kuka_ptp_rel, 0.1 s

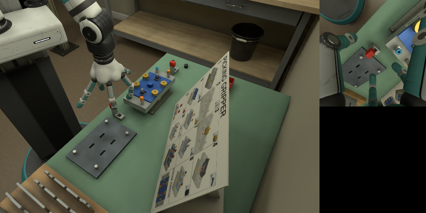R joints -36 27 123 0 30 22, 406 255 104, -1 0 -100, 97 24 -1, 95, tips 0 -60 147, 113 -37 129, 32 43 147, -31 43 147, -111 -36 131. Torso joints 775. Base. Camera 961 76 636, -56 38 -73, 58 82 -2

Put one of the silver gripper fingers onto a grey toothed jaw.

PTP_REL {A1 0.45, A2 0.47, A3 0.06, A4 0.33, A5 -0.57, A6 -2.66}
GRIP(77.2)
SET_thumb({thumb_x 0.0, thumb_y 2.6, thumb_z 0.0})
SET_middle({middle_x -1.8, middle_y -2.5, middle_z 0.0})
SET_ring({ring_x 1.9, ring_y -3.5, ring_z 0.0})
